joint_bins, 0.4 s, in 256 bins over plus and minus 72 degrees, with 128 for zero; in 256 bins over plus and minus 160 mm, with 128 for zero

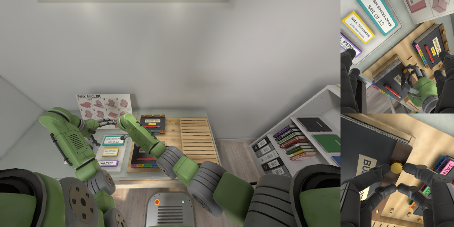R joints -48 40 6 50 133 121 164, 466 198 119, 5 -10 -99, 92 39 1, 19, tips 18 -18 146, 18 17 146, -18 7 143, -18 -9 143. L joints 39 -18 70 70 139 152 -127, 455 384 265, 30 -21 -93, 75 -54 37, 126, tips 18 74 147, 18 -74 147, -18 -74 147, -18 74 147. Torso joints 814. Base. Camera 110 2 856, 63 -1 -77, -1 -100 0

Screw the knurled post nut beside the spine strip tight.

128 122 134 130 133 119 55 51 128 127 128 128 130 128 128 136 130 128 121 130 128 128 128 128 128 128 128 255 128 128 128 128 128 128 128 128 128 128 128 128 128 128 128 128
